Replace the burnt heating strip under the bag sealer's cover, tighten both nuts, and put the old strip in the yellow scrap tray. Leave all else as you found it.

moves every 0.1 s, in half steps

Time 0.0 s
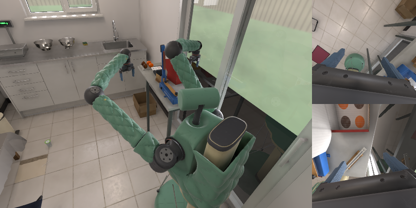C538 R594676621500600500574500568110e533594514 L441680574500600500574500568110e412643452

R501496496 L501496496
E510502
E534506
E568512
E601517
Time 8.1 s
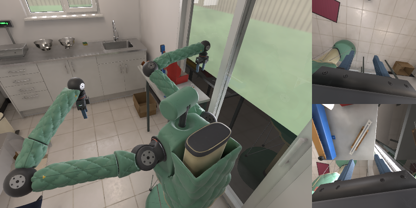C538 R601665584500600500583500555060e494634527 L390678451501600500471500596056e361672339

B527550449
B530554445
B531556443
B532558441
B532559440
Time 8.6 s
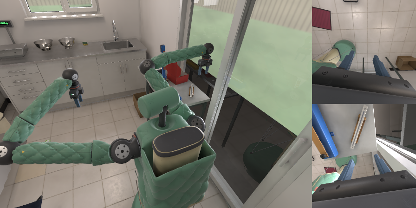C538 R604665569500600500593500538060e487634534 L370678479501600500490500600056e321672375

B531557442
B531557442
B532556442
B531555444
B529553446
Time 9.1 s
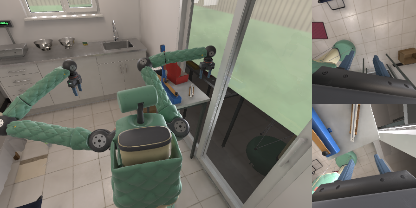C538 R603665553500600500598500518060e482634542 L356678513501600500510500599056e287672420

B527551449
B525546453
B523542457
B520537463
B517533467
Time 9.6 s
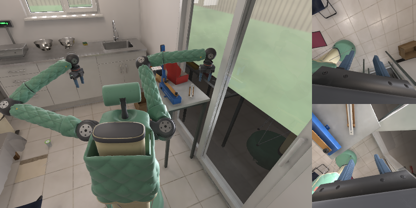C538 R600666541500600500600500502060e479634549 L350678541501600500526500596056e267672461

B514528472
B511521478
B508516484
B505509490
B502504495
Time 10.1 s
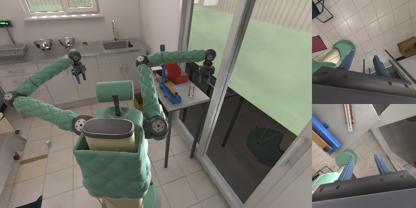C538 R598665535500600500600500495060e479634553 L349678553501600500533500594056e260672480

B502502492
B503504483
B506507471
B508510461
B511512451
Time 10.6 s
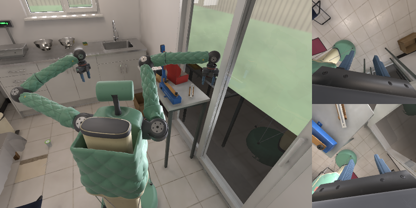C538 R604665525500600500599500487060e485634552 L357678563501600500541500591056e262672497

B513514442
B515515434
B516517426
B517517422
B518519417
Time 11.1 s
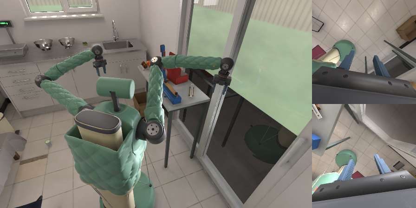C538 R617666494500600500593500464060e508634548 L386678589501600500561500579056e278672547

B519519415
B519519417
B519519416
B518519420
B516517424
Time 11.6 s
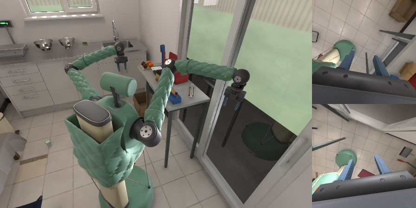C538 R622666452500600500579500438060e533634536 L428678611500600499582500558056e313672601

B515516431
B513514441
B511512449
B508509460
B507507469
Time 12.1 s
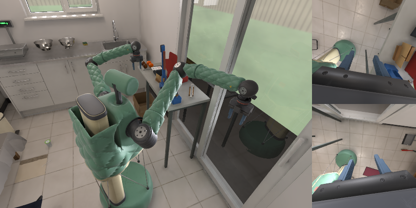C538 R618665423500600500565500424060e548634523 L460678617500600499592500540056e345672632

B504505481
hold
hold
hold
hold
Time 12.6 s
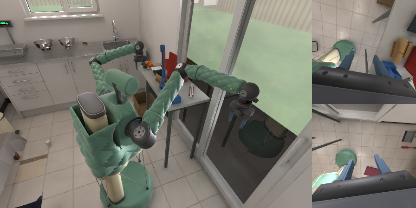C538 R616665418500600500562500422060e550634520 L465678618500600499593500537056e351672636

hold
R512498492503502497500
R527494485505506493500
R552490474510512487500
R575488465514518480500
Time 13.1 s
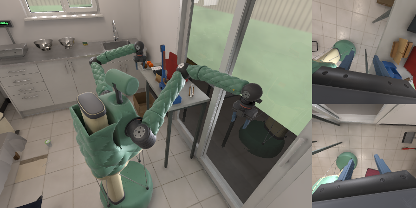C538 R622665416505600503559500419060e554633517 L465678618500600499593500537056e351672636

R594484457518522472500
R606482455520526468500e545482448
R610478454522530461500e540482451
R609478455521530456500e533488459
R609476455518532450500e530498467
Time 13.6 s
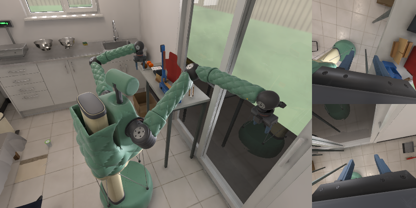C538 R648660406535592515539500408060e565627503 L465678618500600499593500537056e351672636

R607476456517532449500e524506479
R604474456515534443500e519514492
R600474457512534440500e517522501
R588474462509534443500e514532514
R574476466506530448500e514538520
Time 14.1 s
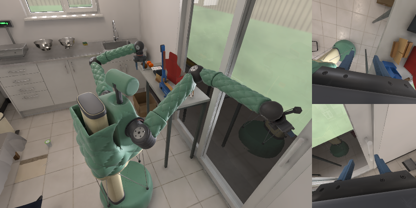C538 R674655396576564508511500401060e571629499 L466678618500600499593500537056e351672636

R553482473502524459500e511538522
R533488480501516470500
R518492487500510482500
R509494492499506490500
hold
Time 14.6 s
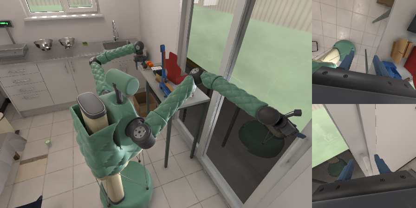C538 R682652392589545498497500400060e573635501 L466678618500600499593500537056e351672636

R502498496500502497500
hold
hold
hold
Re518542511
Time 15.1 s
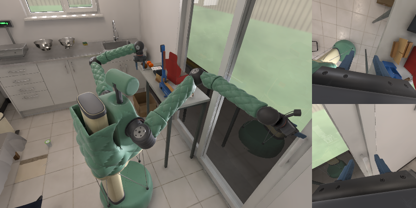C538 R683652392590544497497500400060e573635502 L465678618500600499593500537056e351672636

Re535578517
Re544598515
Re545600509
Re545602504
Re544602499
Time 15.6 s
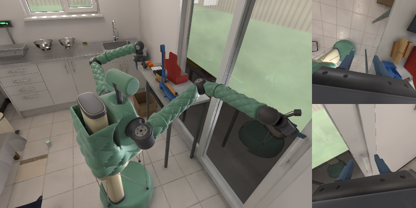C538 R683652392590544497496500400060e583656503 L466678618500600499593500537056e351672636

Re542602494
Re541602486
Re538602483
Re537598476
Re536602472
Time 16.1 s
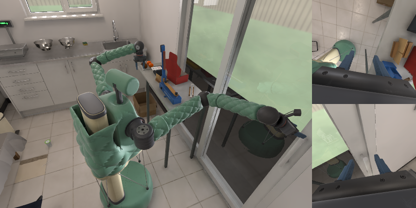C538 R683652392590544497496500400060e593680499 L466678618500600499593500537056e351672636

R499498496e534596466
Re531596463
Re529592457 Le507496502
Re527586454
Re526586447
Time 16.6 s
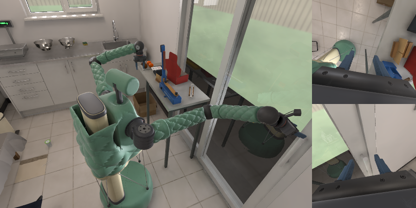C538 R683652392590544496496500400060e602702488 L466678618500600499593500537056e351672636

Re523586447
Re520584443
R500498497e519580436
Re517576430
Re514572430
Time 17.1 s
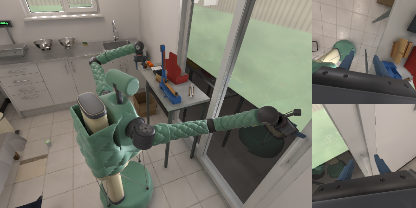C538 R683652392590544496496500400060e608721471 L466678618500600499593500537056e351672636

Re511566430
Re509566427
Re508560423
Re503544445
R500498497500498500500
